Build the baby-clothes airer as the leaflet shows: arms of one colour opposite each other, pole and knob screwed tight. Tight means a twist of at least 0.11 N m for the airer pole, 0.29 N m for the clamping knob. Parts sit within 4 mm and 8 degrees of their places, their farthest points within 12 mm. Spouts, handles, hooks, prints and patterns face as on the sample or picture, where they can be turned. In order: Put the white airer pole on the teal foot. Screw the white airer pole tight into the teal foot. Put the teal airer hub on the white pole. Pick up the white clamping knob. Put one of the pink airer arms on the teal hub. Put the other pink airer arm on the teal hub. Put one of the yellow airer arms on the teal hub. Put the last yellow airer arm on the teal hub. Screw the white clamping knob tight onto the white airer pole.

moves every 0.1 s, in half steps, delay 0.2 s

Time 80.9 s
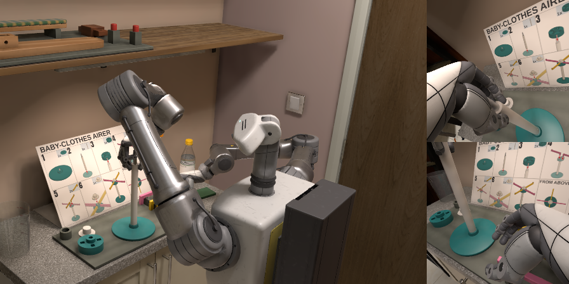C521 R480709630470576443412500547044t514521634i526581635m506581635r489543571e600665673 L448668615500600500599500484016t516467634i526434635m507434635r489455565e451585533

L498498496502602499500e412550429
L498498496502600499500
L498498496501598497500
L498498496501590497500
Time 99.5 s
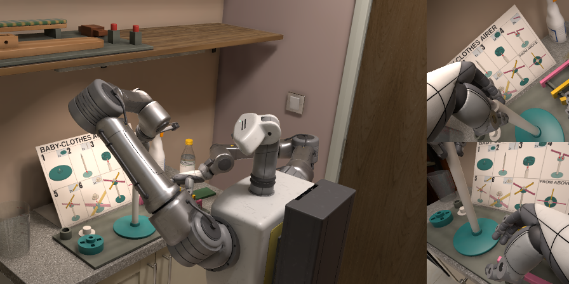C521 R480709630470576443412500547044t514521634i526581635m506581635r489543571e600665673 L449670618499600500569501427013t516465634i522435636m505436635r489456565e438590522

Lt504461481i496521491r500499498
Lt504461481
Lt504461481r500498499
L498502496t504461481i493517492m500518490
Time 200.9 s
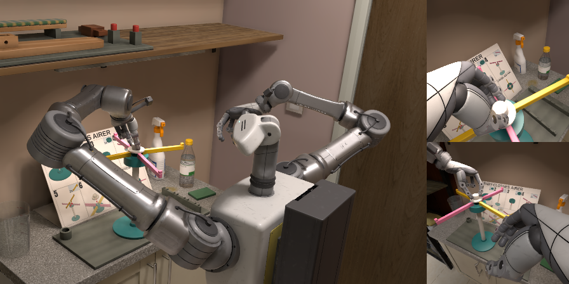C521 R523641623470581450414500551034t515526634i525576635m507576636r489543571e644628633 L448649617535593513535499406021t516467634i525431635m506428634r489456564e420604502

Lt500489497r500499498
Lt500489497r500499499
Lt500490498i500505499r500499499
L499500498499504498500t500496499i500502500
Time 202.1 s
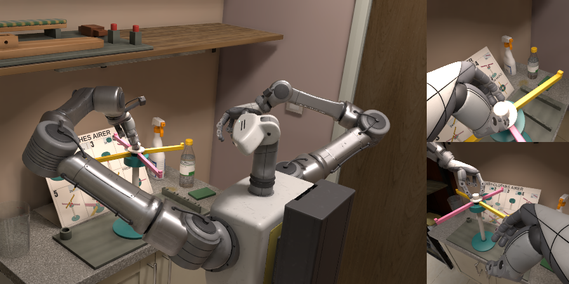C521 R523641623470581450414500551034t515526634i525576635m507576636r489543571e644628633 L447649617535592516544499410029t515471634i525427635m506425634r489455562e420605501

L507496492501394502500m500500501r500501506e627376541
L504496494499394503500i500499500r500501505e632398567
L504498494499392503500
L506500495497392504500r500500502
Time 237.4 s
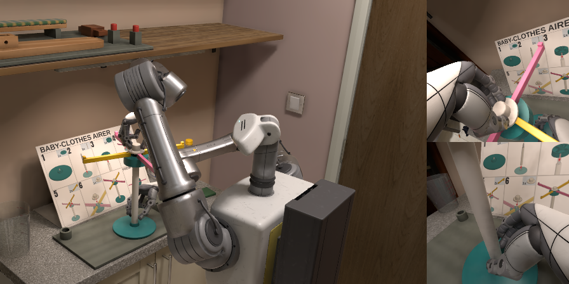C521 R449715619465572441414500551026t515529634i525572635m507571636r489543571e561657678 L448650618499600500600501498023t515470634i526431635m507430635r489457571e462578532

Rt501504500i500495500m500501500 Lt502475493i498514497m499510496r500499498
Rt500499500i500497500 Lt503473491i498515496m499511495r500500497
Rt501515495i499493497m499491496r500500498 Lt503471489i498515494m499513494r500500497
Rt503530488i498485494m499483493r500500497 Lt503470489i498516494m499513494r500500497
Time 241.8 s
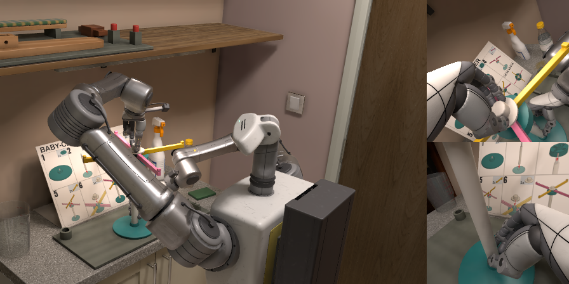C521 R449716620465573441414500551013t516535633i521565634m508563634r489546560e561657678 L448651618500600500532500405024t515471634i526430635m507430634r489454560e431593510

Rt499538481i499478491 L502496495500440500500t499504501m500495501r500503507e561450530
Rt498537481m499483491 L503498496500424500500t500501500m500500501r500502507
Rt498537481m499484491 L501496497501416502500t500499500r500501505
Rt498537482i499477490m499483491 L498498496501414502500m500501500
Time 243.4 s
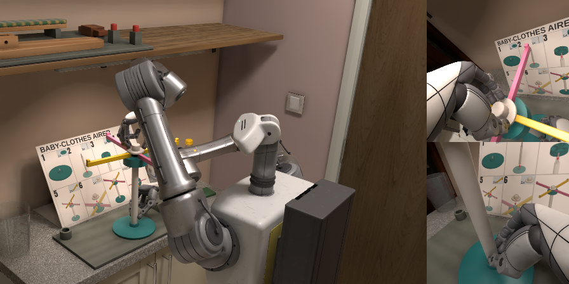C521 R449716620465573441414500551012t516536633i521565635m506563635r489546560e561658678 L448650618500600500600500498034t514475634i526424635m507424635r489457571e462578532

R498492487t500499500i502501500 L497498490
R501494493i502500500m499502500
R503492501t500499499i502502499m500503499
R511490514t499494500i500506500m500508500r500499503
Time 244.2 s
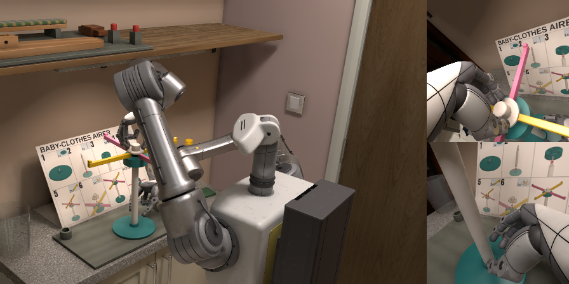C521 R452714623465572441414500551032t515526633i529575635m506574635r489545564e564655678 L448650617500600500600500498034t514475634i526424635m507424635r489457571e462578532

R574468533505500496500r500499505
R560474522
R541482511m501500500
R520492504
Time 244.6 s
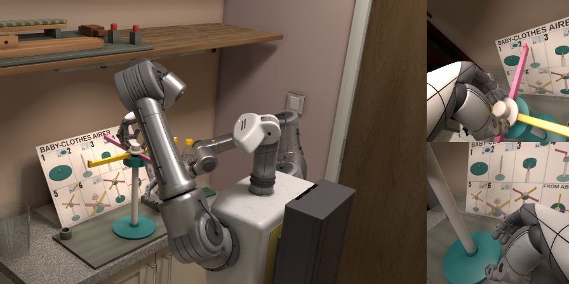C521 R466709633466575443414500551046t514520634i526581635m506582635r489544570e580645677 L448650617500600500600500498034t514475634i526424635m507424635r489457571e462578532

R505498497502500499500
R500500496
hold
hold
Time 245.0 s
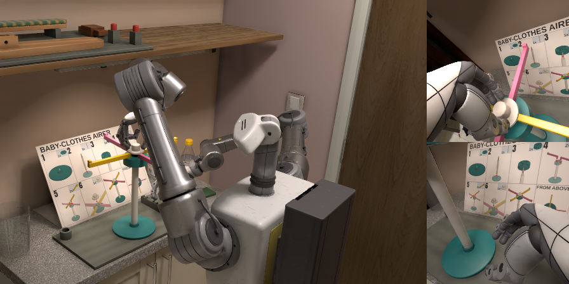C521 R470707635466575443414500551046t514520634i526581635m507582635r489544571e587643675 L448650617500600500600500498034t514475634i526424635m507424635r489457571e461578532

L503498496
hold
hold
hold
L502498495t500498500i500503500m500503500
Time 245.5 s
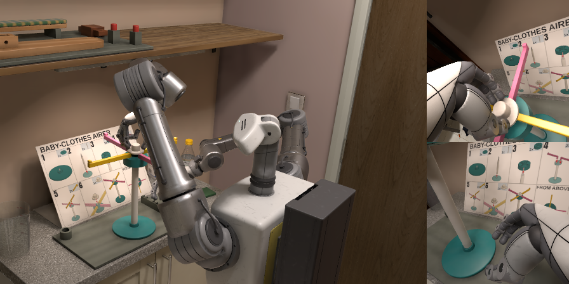C521 R470707634466575443414500551046t514520634i526581635m507582635r489544571e587643675 L448650617500600500600500498034t514475634i526424635m507424635r489457571e462578532

Lt501497500i500504500m500505500
hold
Lt500497500i500504500m500505500
Li500504500m500505500
Lt500497500i500504500m500505500
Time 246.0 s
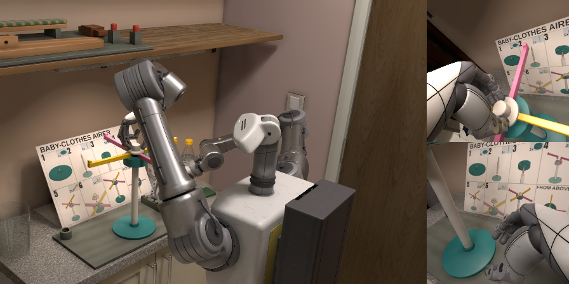C521 R470707634466575443414500551046t514520634i526581635m507582635r489544571e587643675 L448650617500600500600500498027t515472634i526428635m507429635r489457571e462578532

Lt500497501i499504501m499500500
Li499499500
Lt501486497i498507498m499508497r500499499
L501500497t503473490i498514495m500515494r500500497
L501502497t502475490
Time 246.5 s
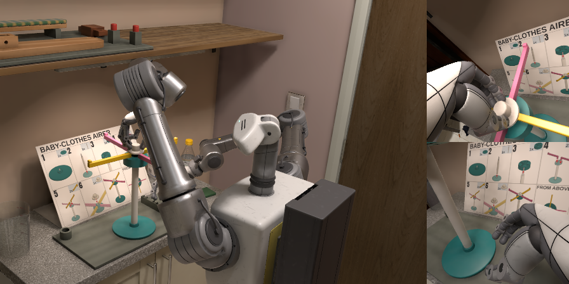C521 R470707634466575443414500551046t514520634i526581635m507582635r489544571e587643675 L448650617500600500600500498022t515469635i525430636m506431635r489457571e462578532

L499506498t502472488i498516494m500515493r500500497
L499512498500502500500t503471488i497516494m499516493r500500497
L501516497500506500500t503467485i497518493m499517492r500500497
L502516499500514500500t504462483i497519493m499518492r500500497
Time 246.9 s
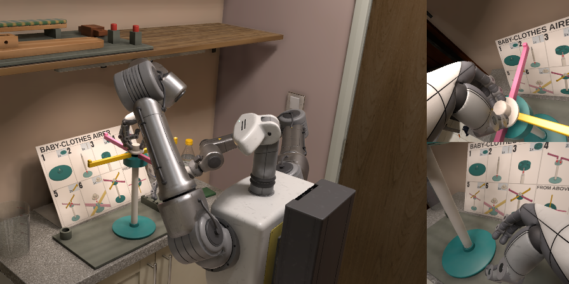C521 R470707634466575443414500551046t514520634i526581635m507582635r489544571e587643675 L448650617500600500600500498019t516468634i526432635m507433635r489457568e462578532

L499516498499522498500t504461481i497521492m499519491r500499497
L499516498499532498500t505461481i496520492m499520490r500499497e478504482
L499516498499544498500t505462481i496520492r500499497e470504475
L499516498499552498500t505462482
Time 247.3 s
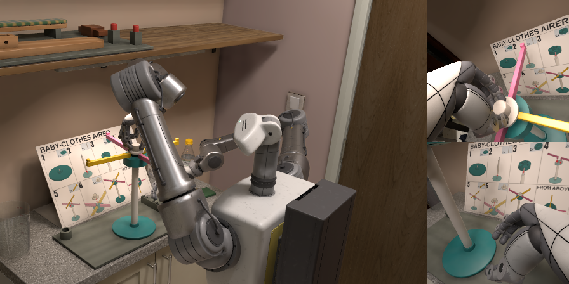C521 R470707634466575443414500551046t514520634i526581635m507582635r489544571e587643675 L448651617499600501599501487017t516467633i527432635m505434634r489456564e460578530

L499516498499554498500t504462482r500499498
L499516498499548498500t504462482
L499514498499538498500t504462482r500498499
L499514498498526501500t504462482
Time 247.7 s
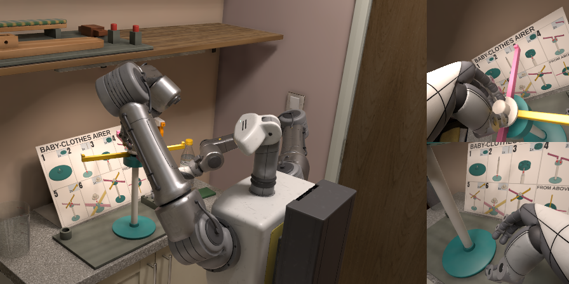C521 R470707634466575443414500551046t514520634i526581635m507582635r489544571e587643675 L448651617499600501589501454017t516466633i525431635m503435634r489455561e453578523

Lt504462482m502518491
Lt504462482
L499514498499502498500t504462482
Lt504462482
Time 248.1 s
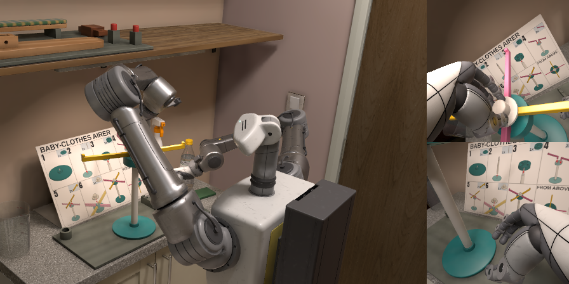C521 R470707634466575443414500551046t514520634i526581635m507582635r489544571e587643675 L448651617499600501581501441017t516466633i525431635m504435634r489453560e448580519

Lt505462482
Lt505462482
Lt505462482
Lt505462482
R497500499 Lt505462482
Lt505462482
Lt505462482
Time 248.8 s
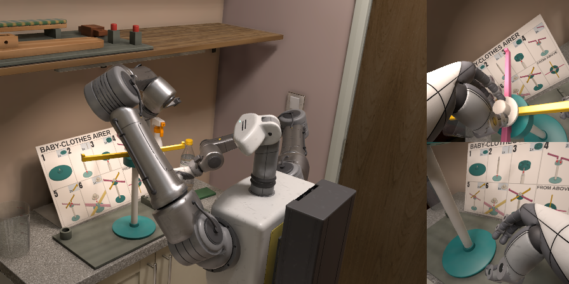C521 R470707634466575443414500551046t514520634i526581635m507582635r489544571e587643675 L448651617499600501581501441017t516466633i525431635m504435634r489453560e448580519

L502514499499502498500t504462482
L502516499499514498500t504462482
L502516499499528498500t504462482
L500516500499542498500t504462482
L500516500499554498500t504462482e448534474
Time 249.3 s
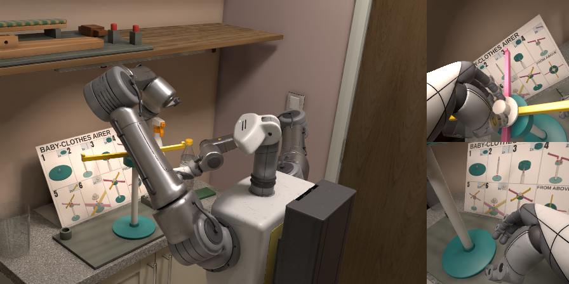C521 R470707634466575443414500551046t514520634i526581635m507582635r489544571e586643675 L448651617499600501579501439017t516466633i525431635m504435634r489453560e447581518

L502514499497560499500t504462482
L502514499500558500500t504462482
L502516499499548498500t504462482
R502498499 L502514499499538498500t504462482
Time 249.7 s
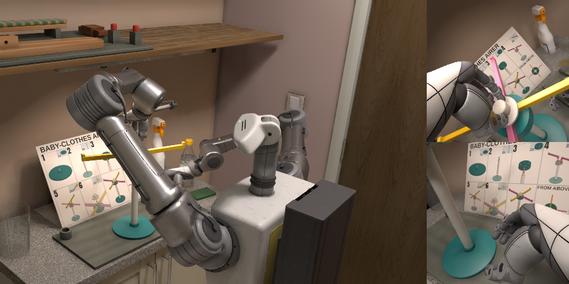C521 R470707634466575443414500551046t514520634i526581635m507582635r489544571e587643675 L448651617499600500551501414017t516466633i525431635m504435634r489453560e435588511

L504514498499522498500t504462482
Lt504462482
Lt504462482
Lt504462482
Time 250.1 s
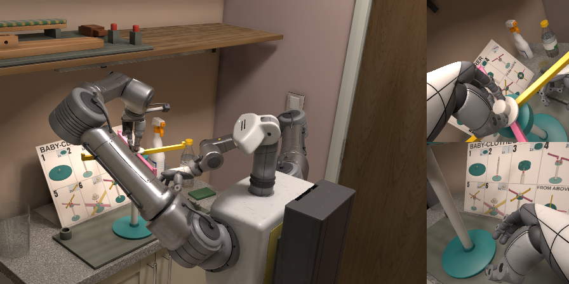C521 R470707634466575444414500551046t514520634i526581635m507582635r489544571e587643675 L448651617499600501532501405017t516466633i525431635m504435634r489453560e431592509

Lt503471488i498516494m501514493
L504512500497502499500t501490497i499506499m501505498
L504508500497500499500t500501500i500499500m500499500
L504502500497498499500
L504498498500496500500i500499500m500499500
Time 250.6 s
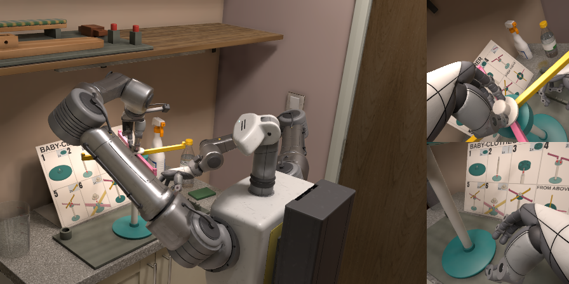C521 R470707634466575443414500551046t514520634i526581635m507582635r489544571e587643675 L448651617500600501532501405019t516468633i525430635m504435634r489453560e431592510

L504494498500496500500t500499500i500499500m500499500
L503492496500494500500t500501499i500497500m500497500
L503492496500480500500t499505500i500493500m500491500r500501503
L503496496500462500500t499506500i500494500m501490500r500501506
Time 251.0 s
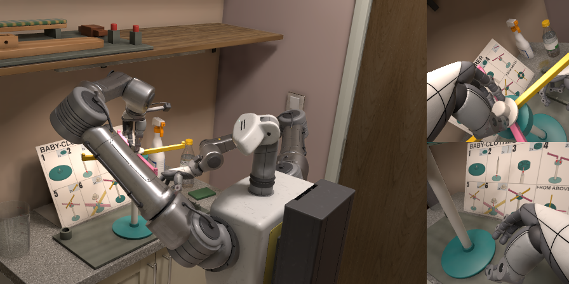C521 R470707635466575443414500551046t514520634i526581635m507582635r489544571e587643675 L448650617500600500535500406023t515470633i525429635m504432634r489453560e431592510

L503498496500442500500t499505501i500497500m502493501e560454528
L501500497500426500500t500502501m502498501r500501506
L501498497501418502500r500502505
L500498496501418502500r500502504
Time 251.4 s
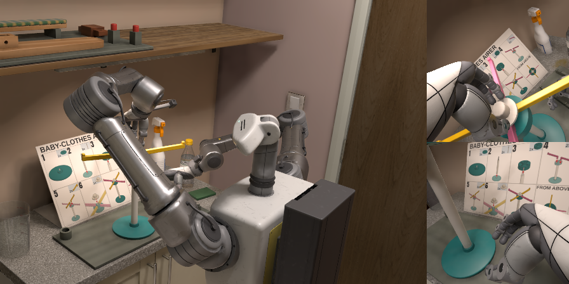C521 R470707635466575443414500551046t514520634i526581635m507582635r489544571e587643675 L448650617501600500562500421036t514476634i525423635m505423635r489454566e438586513

L498498496499418503500m501500500r500501503e577476567
L498498496498418501500
L501498497499432503500
L501498497501450502500
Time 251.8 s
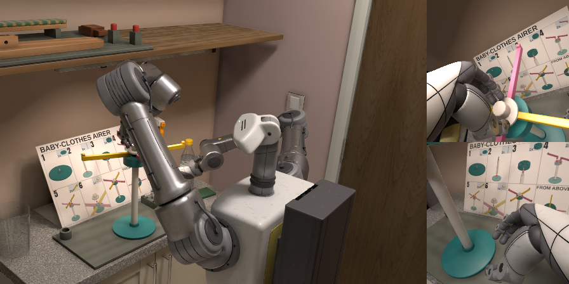C521 R470707635466575443414500551046t514520634i526581635m507582635r489544571e587643675 L448650617500600500597500475036t514476634i525423635m507423635r489456571e457577526

L500500496500472500500
hold
hold
hold
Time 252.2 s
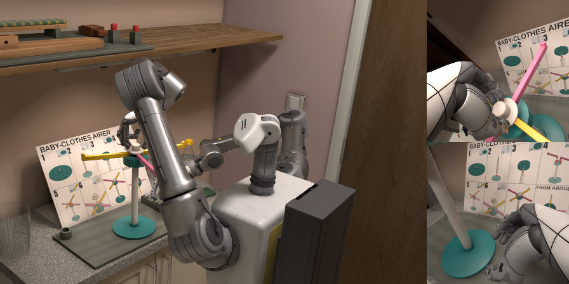C521 R470707635466575443414500551046t514520634i526581635m507582635r489544571e587643675 L448650617500600500600500498036t514476634i525423635m507423635r489456571e462578532

L501498497
hold
hold
R502498495 L498498496
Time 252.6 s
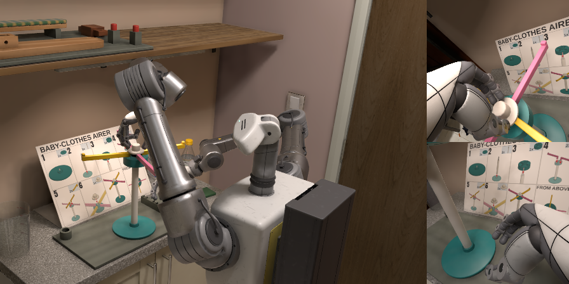C521 R470707635466575443414500551046t514520634i526581635m507582635r489544571e587643675 L448650617500600500600500498036t514476634i525423635m507423635r489456571e462578532

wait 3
R500500496 Lt501497500i500502500m500504500
Lt501495500i500503500m500505500
Li500503500m500505500
Lt501496500i500503500m500505500
